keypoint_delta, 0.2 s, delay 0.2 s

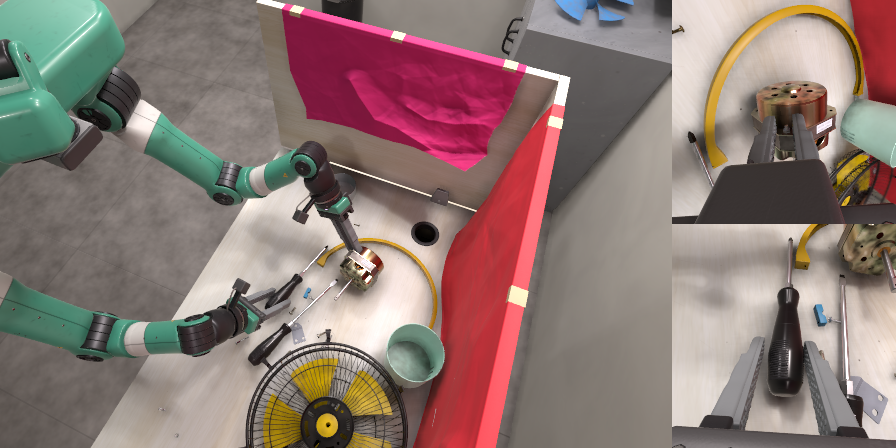R -140 945 347, 50 67 55, 78 -8 -62, 39. L 39 883 452, 40 82 -42, 64 -58 -51, 16. Base. Camera 1714, 0 86 50, 100 0 0

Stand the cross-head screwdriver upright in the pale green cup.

R503504487518491490458502538 L501502499496503501501497497
